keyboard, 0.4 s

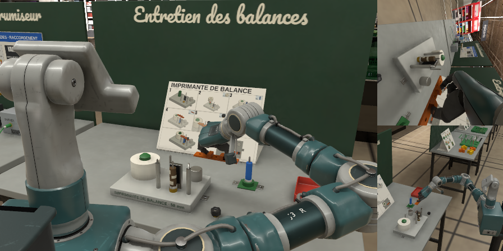R 80 416 929, 22 76 61, -93 -1 35, 30, tips 15 15 124, 15 76 125, 6 45 63, -10 43 55, -22 42 51. Base. Camera 572, 0 33 94, 100 0 0

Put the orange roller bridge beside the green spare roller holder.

> d55 f56 w2 x15
